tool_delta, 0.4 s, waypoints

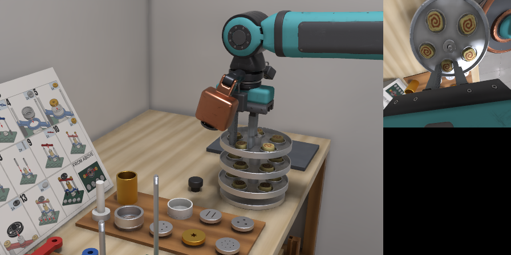R 115 392 985, 0 100 0, 89 0 -46, 29. Camera 536, 1 35 94, 100 -2 0

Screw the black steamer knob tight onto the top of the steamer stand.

R489496478500500509500
